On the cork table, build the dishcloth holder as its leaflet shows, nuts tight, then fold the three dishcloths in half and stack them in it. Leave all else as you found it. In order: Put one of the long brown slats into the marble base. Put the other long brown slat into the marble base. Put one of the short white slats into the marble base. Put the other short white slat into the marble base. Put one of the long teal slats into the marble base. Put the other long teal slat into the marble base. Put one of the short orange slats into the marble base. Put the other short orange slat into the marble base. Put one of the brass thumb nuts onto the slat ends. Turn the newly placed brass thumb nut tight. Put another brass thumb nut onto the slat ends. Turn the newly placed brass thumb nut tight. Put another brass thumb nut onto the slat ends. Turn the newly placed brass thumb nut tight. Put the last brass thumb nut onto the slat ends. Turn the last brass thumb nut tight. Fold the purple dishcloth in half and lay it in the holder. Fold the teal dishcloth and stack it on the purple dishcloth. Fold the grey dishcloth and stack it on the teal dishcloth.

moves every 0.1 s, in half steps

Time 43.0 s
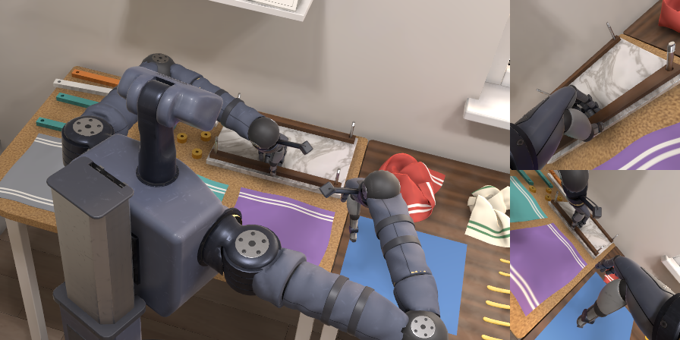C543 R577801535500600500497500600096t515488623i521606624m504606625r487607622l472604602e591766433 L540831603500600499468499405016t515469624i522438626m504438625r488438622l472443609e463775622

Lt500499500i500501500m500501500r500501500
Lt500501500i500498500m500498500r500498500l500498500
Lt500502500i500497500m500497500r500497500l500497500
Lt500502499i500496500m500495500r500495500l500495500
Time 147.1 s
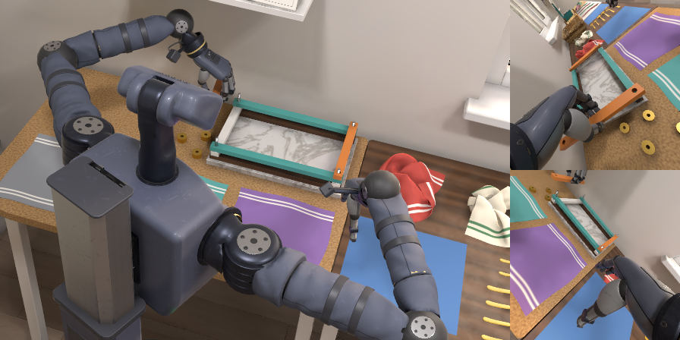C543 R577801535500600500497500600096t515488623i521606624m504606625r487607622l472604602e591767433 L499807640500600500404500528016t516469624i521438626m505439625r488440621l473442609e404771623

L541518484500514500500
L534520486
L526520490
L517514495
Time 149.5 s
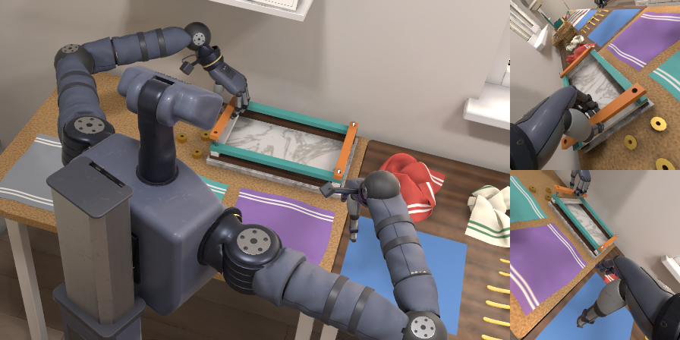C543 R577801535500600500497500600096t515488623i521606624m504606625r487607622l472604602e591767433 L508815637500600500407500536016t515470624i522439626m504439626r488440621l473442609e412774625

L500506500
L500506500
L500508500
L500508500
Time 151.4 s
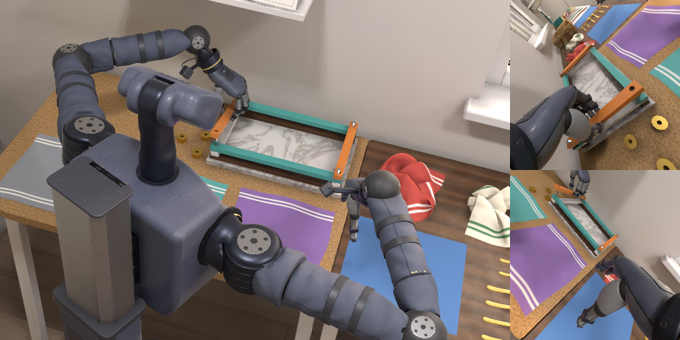C543 R577801535500600500497500600096t515488623i521606624m504606625r487607622l472604602e591767433 L508816637501600503406500535016t514470624i522439626m504439626r488442620l473442609e410774625

L501492496507498498500t502471488m501508496r500500501
L501492496507500498500
L501490496507500498500
hold
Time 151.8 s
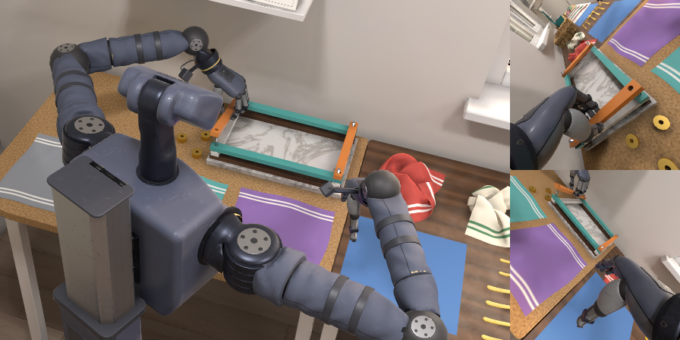C543 R577801535500600500497500600096t515488623i521606624m504606625r487607622l472604602e591767433 L508815637502600508406499534016t514470624i522439626m504438626r488442621l473442609e409774625

Lt502471489i498518492r500501500
hold
hold
hold
L501494498t504471489r500502499
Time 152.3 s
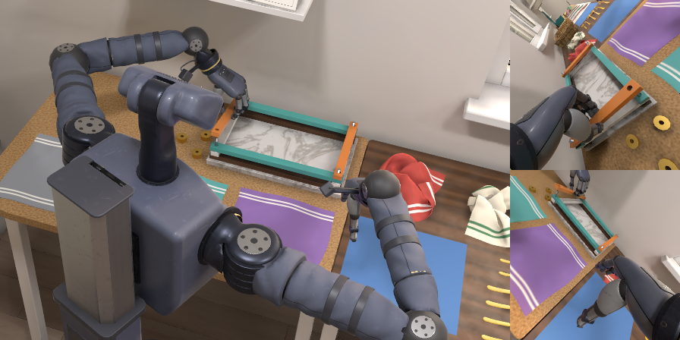C543 R577801535500600500497500600096t515488623i521606624m504606625r487607622l472604602e591767433 L508815637502600508406499534016t514470624i519439625m504438626r488442621l473442609e409774625

L501496498
L500498497
L498500499
L498502499500498500500
L501502498
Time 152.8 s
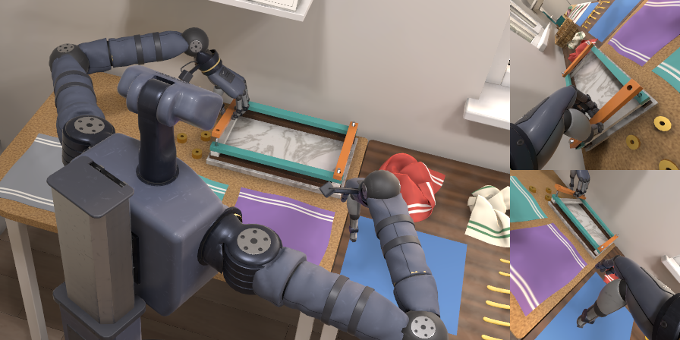C543 R577801535500600500497500600096t515488623i521606624m504606625r487607622l472604602e591767433 L508816637503600509406500533016t514470624i519439625m504439625r488442620l473442609e409774625

L501502498
hold
hold
hold
L498502499
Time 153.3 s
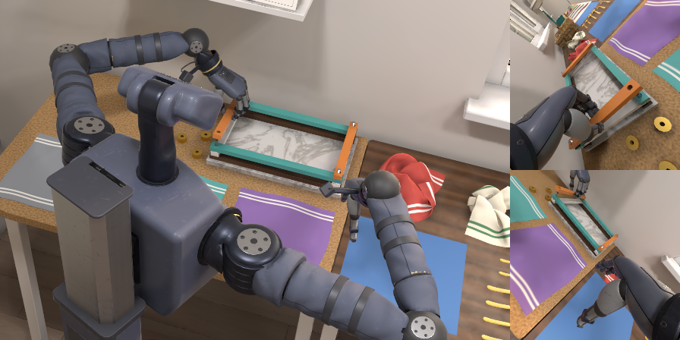C543 R577801535500600500497500600096t515488623i521606624m504606625r487607622l472604602e591767433 L508816637502600509406499533016t514470624i519439625m504439625r488443620l473442609e409774625

L498504499
L498504499
L498504499
L500504500
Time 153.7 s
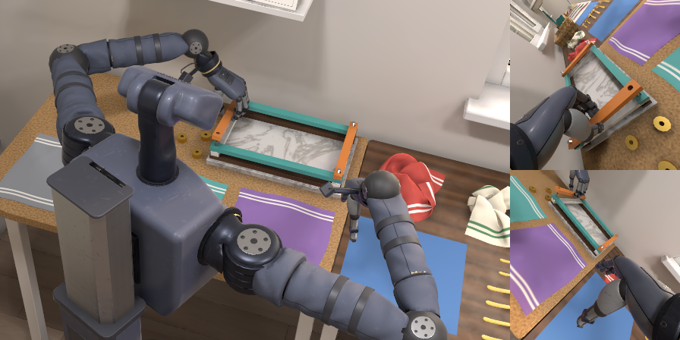C543 R577801535500600500497500600096t515488623i521606624m504606625r487607622l472604602e591767433 L508817637502600509406499533016t514470624i519439625m504439625r488442620l473442609e409774625

L501506498
L501504498
L500504500i501517494r500500501
L500506500
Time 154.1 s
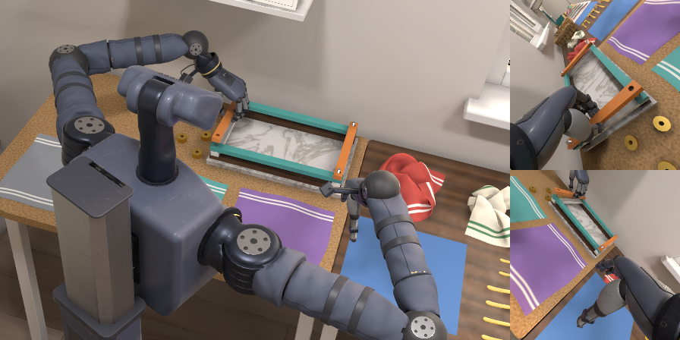C543 R577801535500600500497500600096t515488623i521606624m504606625r487607622l472604602e591767433 L508818637503600509406499533016t514470624i520439625m504439625r488442620l473442609e409774625

L500506500
hold
hold
Li499518493r500501500
L500504500
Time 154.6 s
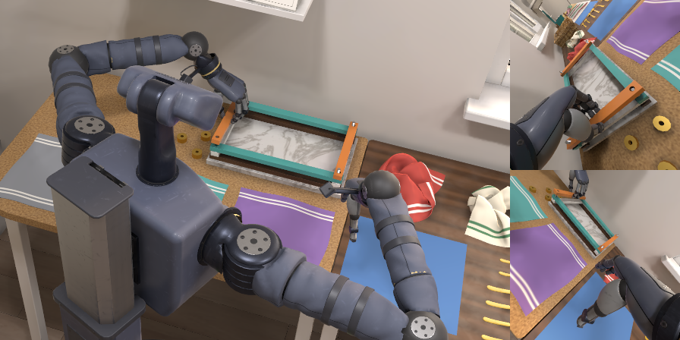C543 R577801535500600500497500600096t515488623i521606624m504606625r487607622l472604602e591767433 L508818637503600509406499533016t515470624i522439626m504439625r488442620l473442609e409775624

L500506500
L500506500
L500506500
L500506500
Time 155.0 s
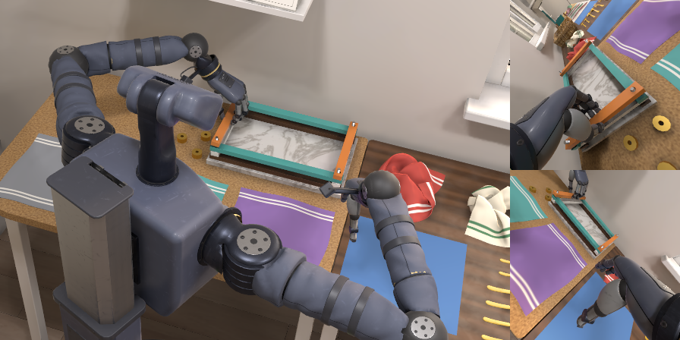C543 R577801535500600500497500600096t515488623i521606624m504606625r487607622l472604602e591767433 L508819637503600509406499533016t515470624i522439626m504439625r488442620l473442609e409775624

L500508500t504470488r500500501
L500508500
hold
L500508500
hold
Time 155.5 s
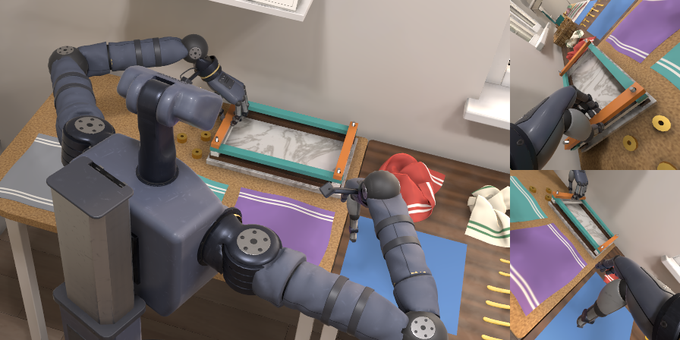C543 R577801535500600500497500600096t515488623i521606624m504606625r487607622l472604602e591767433 L508820637503599510406500533016t515470624i522439626m504439625r488442620l473442609e408775624

L500510500
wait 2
Lt502483495i498510496m500504498r500499501
L500506500t500498500i500501500m500501500r500500501
L500504500t500501500i500499500m500499500r500499500l500499500
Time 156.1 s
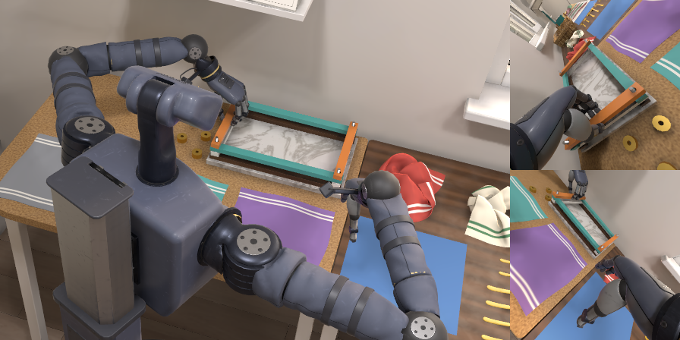C543 R577801535500600500497500600096t515488623i521606624m504606625r487607622l472604602e591767433 L508820637503599510406500533018t515472625i522439626m504439625r488443619l473442609e408775624

Lt500502500i501497500m500497500r500497500l500497500
L499502502t500503499i500496500m500496500r500495501l500495500
L500502500t500505499i500493500m500493500r500490502l499489500
Lr500490502l500490500
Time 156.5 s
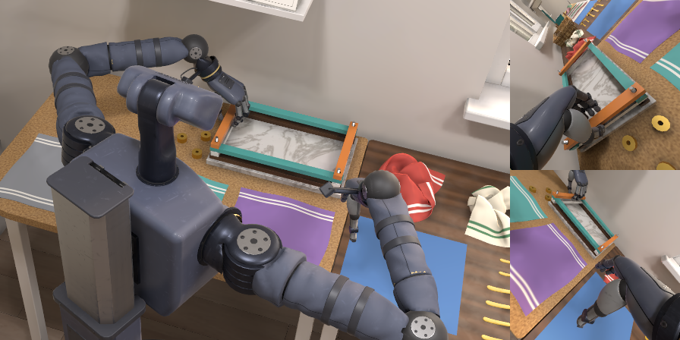C543 R577801535500600500497500600096t515488623i521606624m504606625r487607622l472604602e591767433 L508820637502600509406499533028t515476624i522433626m504433625r488436620l472434609e409776624

Lt500501500i499496500r499493501
Li499499500l501497500
hold
Lt500499500r500499500
hold
L500498500
L500490500
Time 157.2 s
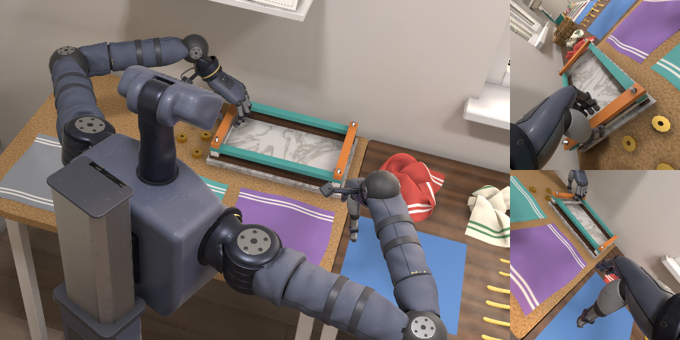C543 R577801535500600500497500600096t515488623i521606624m504606625r487607622l472604602e591767433 L508820637502600509406499533030t515476624i521431626m504431625r488430621l473429609e409775624

L500480500
L500468500
L497462500500498500500
L494466501500488500500
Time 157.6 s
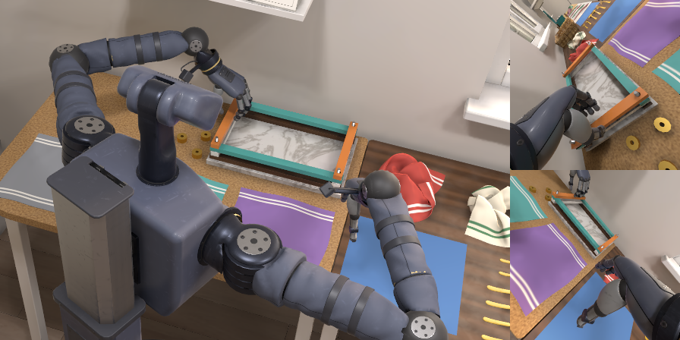C543 R577801535500600500497500600096t515488623i521606624m504606625r487607622l472604602e591767433 L508814637502600509405499533030t515476624i521431626m504431625r488430621l473429609e409774625

L490474500497478500500
L487484500496472499500
L487494500496468499500e473490492
L484498500497466500500e473486492
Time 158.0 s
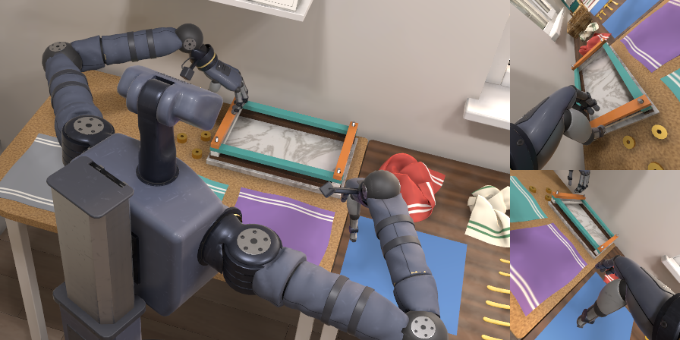C543 R577801535500600500497500600096t515488623i521606624m504606625r487607622l472604602e591767433 L505810637501600507401500513030t515476624i521431626m504431625r488430621l473429609e404771623

L484498500497466500500
L484498500496468499500
L487498500497468498500
L484498500498466499500
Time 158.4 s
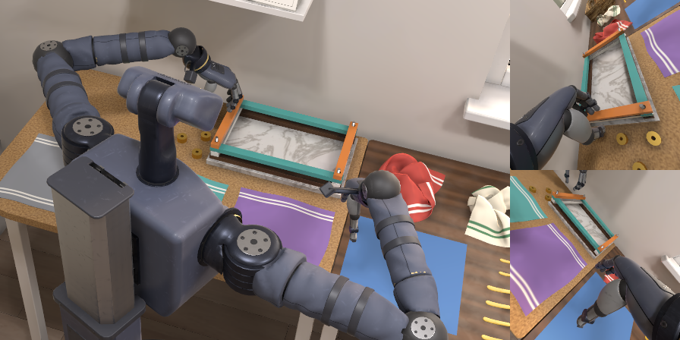C543 R577801535500600500497500600096t515488623i521606624m504606625r487607622l472604602e591767433 L502810637500600504401501488030t515476624i521431626m504431625r488430621l473429609e400770621

L484498500497466500500
L484498500497468500500
L484498500497468500500
L484498500496466499500
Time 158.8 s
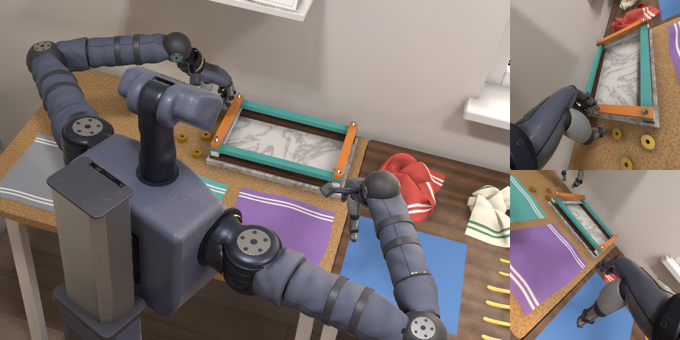C543 R577801535500600500497500600096t515488623i521606624m504606625r487607622l472604602e591767433 L499809637500600502407501463030t515476624i521431626m504431625r488430621l473429609e397770620

L486498499496466499500
L487500500497466500500
L490502503500468500500
L493504502500468500500
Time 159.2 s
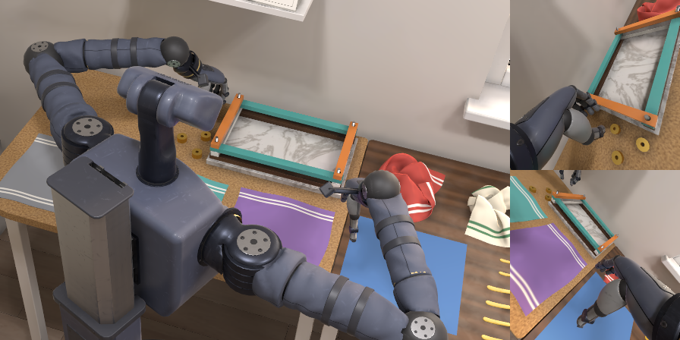C543 R577801535500600500497500600096t515488623i521606624m504606625r487607622l472604602e591767433 L496809637500600500420500441030t515476624i521431626m504431625r488430621l473429609e395770619

L494508501500466500500
L494508501500466500500
L494508501499466502500
L494506501499468502500e517494508
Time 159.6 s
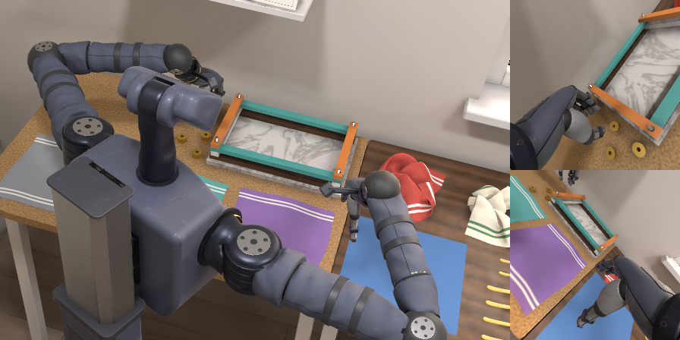C543 R577801535500600500497500600096t515488623i521606624m504606625r487607622l472604602e591767433 L495811637500600500438500422030t515476624i521431626m504431625r488430621l473429609e398770621

L494506501500468500500
L493508502500466500500
L494508501502468501500
L496506502502470501500
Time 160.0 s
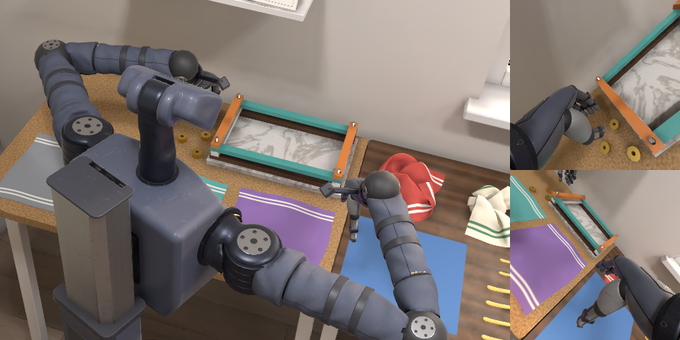C543 R577801535500600500497500600096t515488623i521606624m504606625r487607622l472604602e591767433 L493812637500600500459500409030t515476624i521431626m504431625r488430621l473429609e402770622

L496506502500474500500
L497504500500482500500
L497504500499488502500
L498502499499492502500
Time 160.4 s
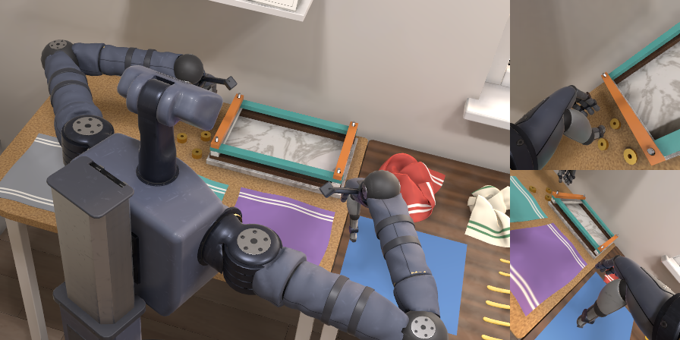C543 R577801535500600500497500600096t515488623i521606624m504606625r487607622l472604602e591767433 L492813638500600500473500404030t515476624i521431626m504431625r488430621l473429609e405770624

hold
hold
hold
Lt500501500i500498500
Lt500508502i499489502m500509494r500505498l500501500
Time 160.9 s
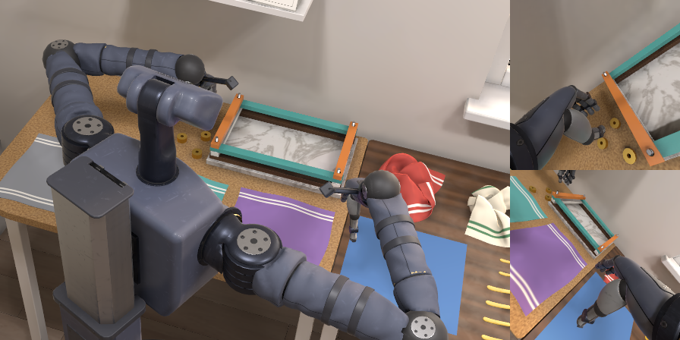C543 R577801535500600500497500600096t515488623i521606624m504606625r487607622l472604602e591767433 L492814637500600500475500403030t515476624i521431626m504431625r488430621l473429609e406770624

Lt500521502i497476501m501522478r501518487l503514496
Lt500530500i495471499m501523462r502529467l506529480
Lt500528497i495475496m501514461r502523456l506531462
Li498485497m501505475r502512463l503517460
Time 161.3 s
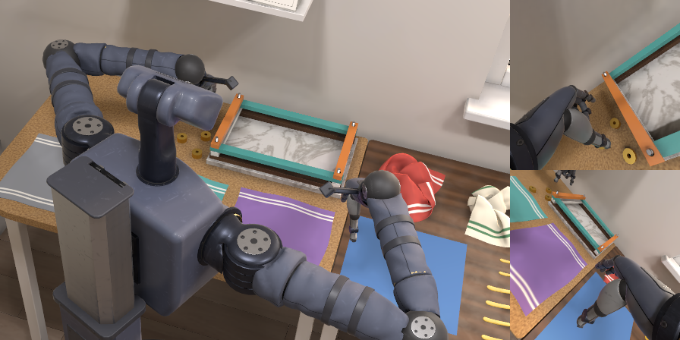C543 R577801535500600500497500600096t515488623i521606624m504606625r487607622l472604602e591767433 L492814637500600500475500403061t515504625i517401626m505455589r489459590l478457590e406770624

Li498494498m501501487r501502477l500504471
Lm500501494r500500491l500500489
Lm500500496r500499495l501500495
L500502500500502500500t500492501i499507501
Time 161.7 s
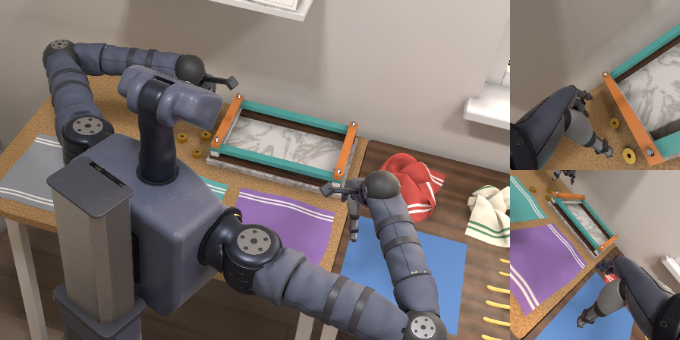C543 R577801535500600500497500600096t515488623i521606624m504606625r487607622l472604602e591767433 L492814637500600500475500403071t515512623i515396624m506456575r490460567l479462562e406770624

L500504500t500489501i500512501l500499498
L500506500500504500500t500486501i500512501
L500510500500506500500t500488500
L500514500500508500500t500488500i500508499
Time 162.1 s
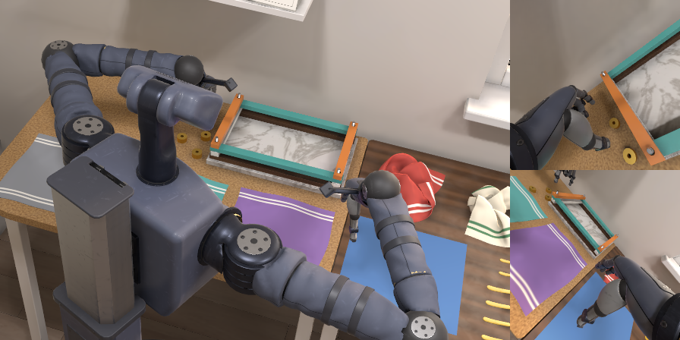C543 R577801535500600500497500600096t515488623i521606624m504606625r487607622l472604602e591767433 L493815638500600500472500404050t515498624i515409626m506456575r490460566l479461560e405771623

L500516500500510500500t500487500i500510500
L500516500501510498500t500487500i500511500
L500516500501510498500t500489500i500512500
L500516500500510500500t500497500i500504500m500500499
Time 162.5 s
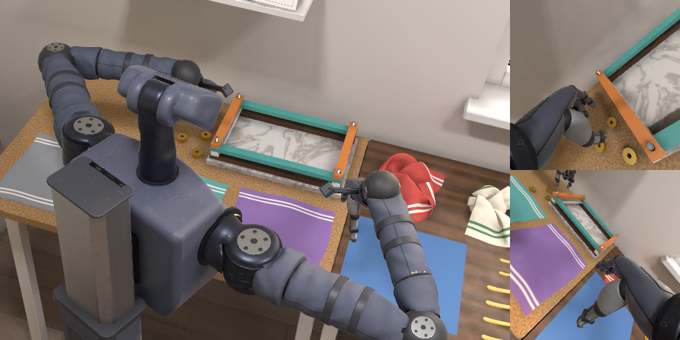C543 R577801535500600500497500600096t515488623i521606624m504606625r487607622l472604602e591767433 L493819638500600500465500406029t515483624i515421626m506456575r490460566l479461560e403772623

L501516498500508500500t501488498i501514498m500500497r500500498l500500498
L503516500500508500500t500498500i500503500m500501500r499500500l501500500
L503516500500510500500t501491499i501512498m500500499r500500499l500500499
L500516500500510500500t500504501i499497501m500500502r500500501l500500501
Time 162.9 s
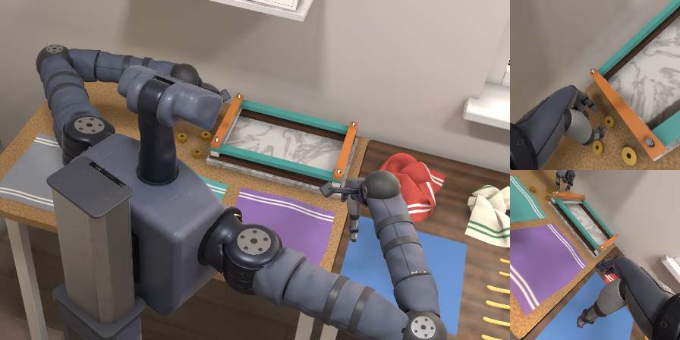C543 R577801535500600500497500600096t515488623i521606624m504606625r487607622l472604602e591767433 L493822637500600500458500409018t515476624i516430625m506457573r490460565l479461559e402773622

L500518500500510500500
L500518500500510500500i499494501m500500501
L500516500500510500500
L500516500500508497500
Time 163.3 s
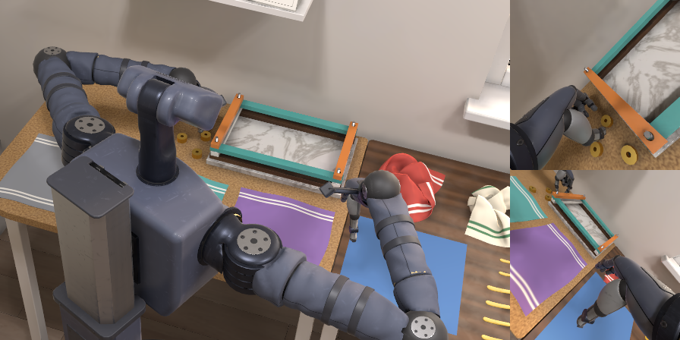C543 R577801535500600500497500600096t515488623i521606624m504606625r487607622l472604602e591767433 L493826637500600500451500413023t515479625i515427626m506456574r490460566l478461560e400774621

L500516500500506497500
L500516500500504500500
L500514500
L500510500
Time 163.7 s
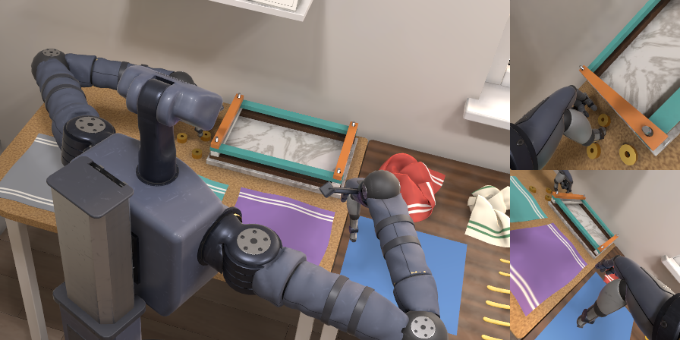C543 R577801535500600500497500600096t515488623i521606624m504606625r487607622l472604602e591767433 L493829637500600500449500414023t515480625i515427626m506456574r490460566l478461560e399776621

L500508500e502494501
hold
hold
hold
L500502500
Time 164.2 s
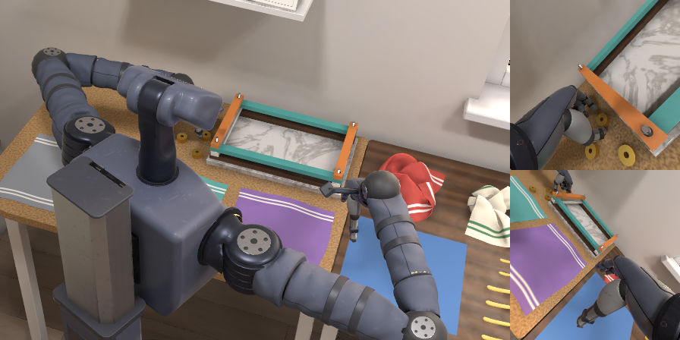C543 R577801535500600500497500600096t515488623i521606624m504606625r487607622l472604602e591767433 L493830638500600500449500414023t515480625i515427626m506456574r490460566l478461560e399775621

L500506500
L500508500
L500510500
L500510500
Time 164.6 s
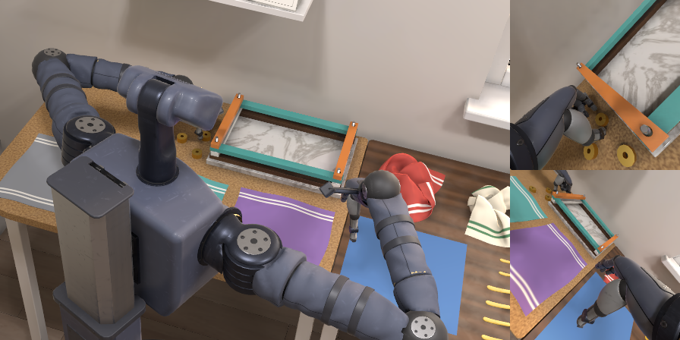C543 R577801535500600500497500600096t515488623i521606624m504606625r487607622l472604602e591767433 L493832638500600500449500414023t515480625i515427626m506456574r490460566l478461560e399775621

L500508500
L498508499
L498508499
L500508500
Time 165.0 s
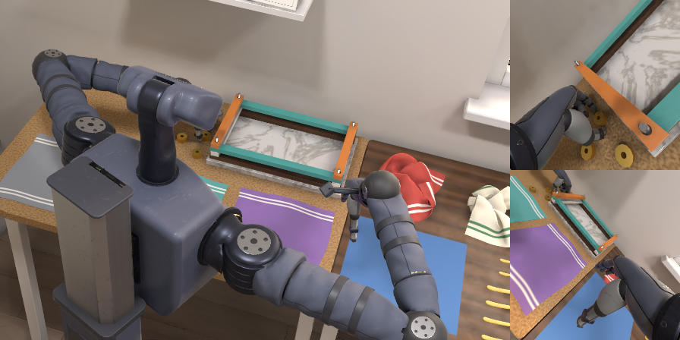C543 R577801535500600500497500600096t515488623i521606624m504606625r487607622l472604602e591767433 L493834637500600500449500414023t515480625i515427626m506456574r490460566l478461560e399776621

L500506500
L500504500
L500502500
L500502500
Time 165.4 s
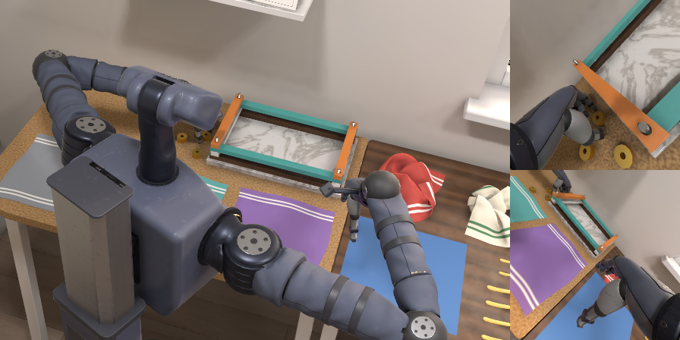C543 R577801535500600500497500600096t515488623i521606624m504606625r487607622l472604602e591767433 L493835638500600500449500414023t515480625i515427626m506456574r490460566l478461560e399776621

hold
hold
hold
Lt500494500i500506500
hold
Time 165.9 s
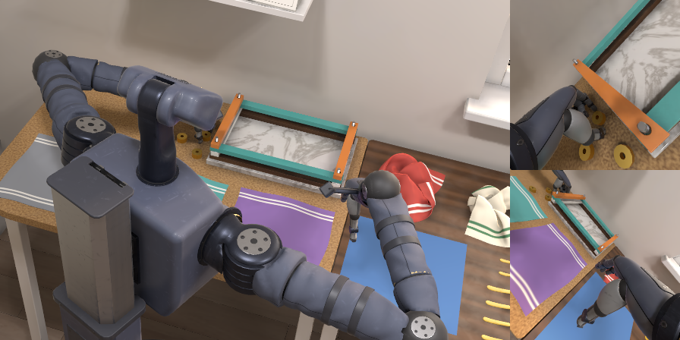C543 R577801535500600500497500600096t515488623i521606624m504606625r487607622l472604602e591767433 L493835638500600500449500414019t515477625i515429626m506457574r490460566l478461560e399777621

Lt500494500i500506500
Lt500495500i500506500
Lt500495500i500506500
Lt500495500i500504500
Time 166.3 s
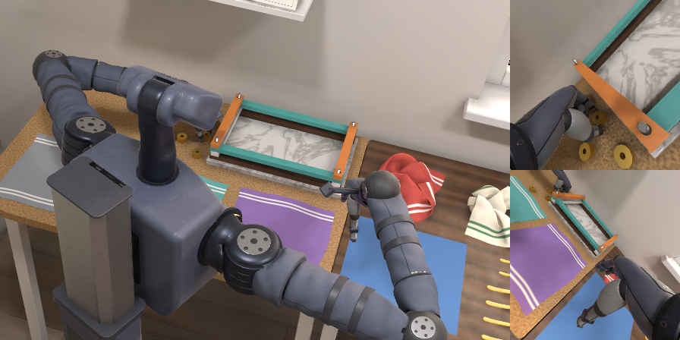C543 R577801535500600500497500600096t515488623i521606624m504606625r487607622l472604602e591767433 L493835638500600500449500414012t515472625i515434626m506457574r490460566l478461560e399777621

Lt500497499i501505499
Lt501492498i502510497m500500498r500500498l501500498
Lt501486496i502516495m500500497r500500497
Lt501485495m500500497l501500497
Lt501484495i502515495m500500497r500500497l501500497
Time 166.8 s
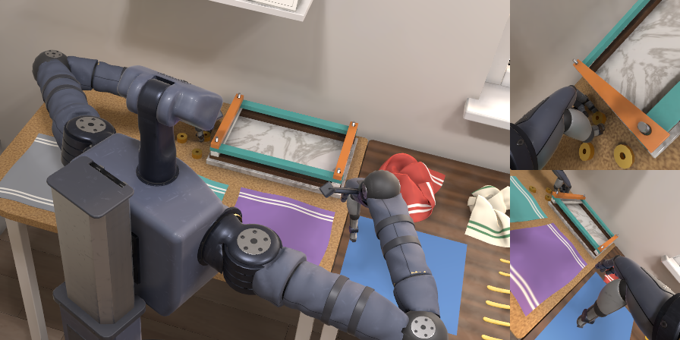C543 R577801535500600500497500600096t515488623i521606624m504606625r487607622l472604602e591767433 L493835638500600500449500414010t515472625i515436626m506456572r490460563l479461558e399777621

Lm500500497r500500497
Lm500500497l500500498
Lt501485496m500500497r500500497l500500498
hold
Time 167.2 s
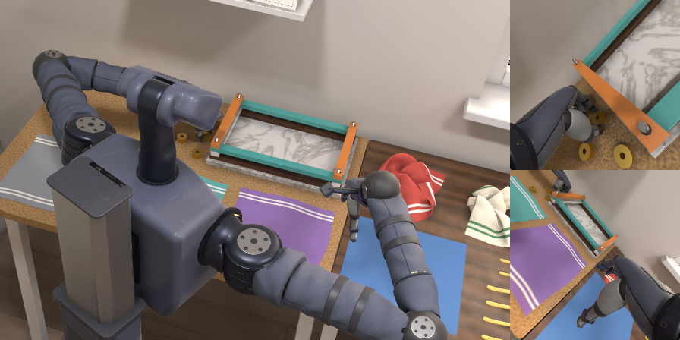C543 R577801535500600500497500600096t515488623i521606624m504606625r487607622l472604602e591767433 L493835638500600500449500414010t515471624i515436626m506456568r490460560l479461554e399777621

L500494500m500500497r500499497l500499498
L500484500
L500470500m500500497l500499498
L501456498r499499498l500499498
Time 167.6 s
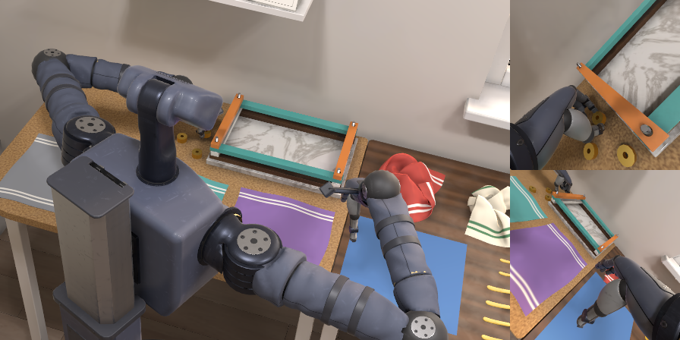C543 R577801535500600500497500600096t515488623i521606624m504606625r487607622l472604602e591767433 L493831637500600500449500414010t515472624i515436625m506456565r490459558l479459552e399776621

L500444500
L500436500m500499498r500499499l500499499
L502436504
L510440510r500498499
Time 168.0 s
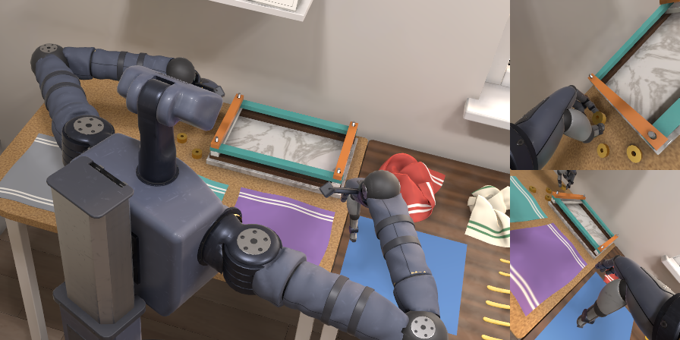C543 R577801535500600500497500600096t515488623i521606624m504606625r487607622l472604602e591767433 L494817638501600500449500414011t515472624i515436625m506455562r490458556l478458551e399772621

L521450522500498500500
L533464536500496500500e539482516
L541474545500494500500
L545478549500494500500
